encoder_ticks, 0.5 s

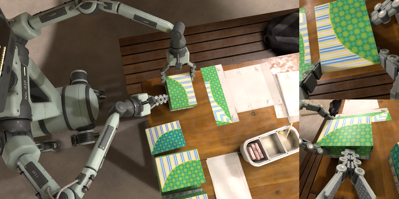R joints -50 138 44 122 -139 42 -60, 640 -124 74, 79 20 -58, -2 -94 -35, 0. L joints 106 5 -122 43 -29 69 -66, 716 -55 57, 0 -50 -86, -100 0 0, 110. Torso joints 203. Camera 534 -348 969, 4 25 -97, 98 -19 0
1474,3623,2547,3431,464,2525,1363,0,3257,2104,665,2532,1715,2831,1295,110,203

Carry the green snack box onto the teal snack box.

1556,3610,2580,3415,637,2522,1230,0,3298,2084,688,2470,1723,2916,1304,104,202
